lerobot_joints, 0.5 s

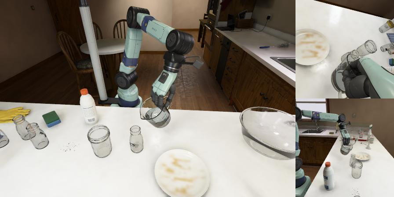R joints 19 17 -40 83 -9 80 81, 302 -402 183, 21 20 -96, -70 -66 -28, 0, tips 26 67 103, 19 78 126, 3 67 126, -12 68 121, -28 76 108. Camera 291 -930 554, -12 83 -55, 99 12 -3
{"j1.pos": 18.5, "j2.pos": 17.4, "j3.pos": -39.6, "j4.pos": 82.7, "j5.pos": -9.3, "j6.pos": 80.3, "j7.pos": 81.4, "grip.pos": 0, "thumb_x.pos": 26.3, "thumb_y.pos": 66.8, "thumb_z.pos": 103.4, "index_x.pos": 19.3, "index_y.pos": 78.2, "index_z.pos": 125.9, "middle_x.pos": 2.9, "middle_y.pos": 67.2, "middle_z.pos": 126.5, "ring_x.pos": -12.2, "ring_y.pos": 67.7, "ring_z.pos": 121.1, "little_x.pos": -27.9, "little_y.pos": 75.7, "little_z.pos": 108.1}

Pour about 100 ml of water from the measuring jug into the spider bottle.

{"j1.pos": 19.1, "j2.pos": 17.8, "j3.pos": -39.6, "j4.pos": 81.9, "j5.pos": -8.9, "j6.pos": 81.1, "j7.pos": 80.6, "grip.pos": 0, "thumb_x.pos": 25.1, "thumb_y.pos": 79.8, "thumb_z.pos": 88.5, "index_x.pos": 21.1, "index_y.pos": 68.6, "index_z.pos": 125.7, "middle_x.pos": 3.9, "middle_y.pos": 54.1, "middle_z.pos": 121.1, "ring_x.pos": -11.9, "ring_y.pos": 65.3, "ring_z.pos": 120.2, "little_x.pos": -28.1, "little_y.pos": 74.9, "little_z.pos": 108.2}
